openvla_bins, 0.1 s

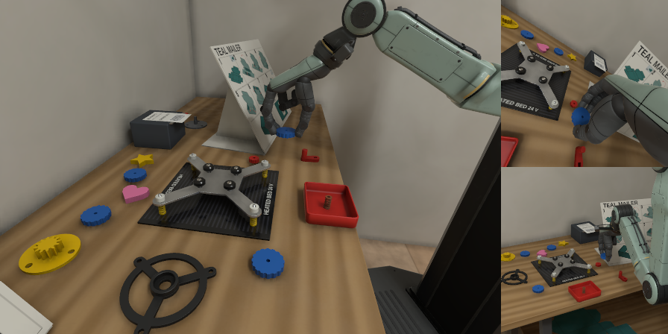R 83 -91 617, -1 88 48, -90 -21 37, 39, tips 20 25 149, 31 83 150, 8 83 150, -13 51 67. Camera 317, 2 -88 -48

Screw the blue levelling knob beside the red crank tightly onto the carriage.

126 128 126 129 106 116 52 128 128 128 128 128 128 128 128 128 128 128 128
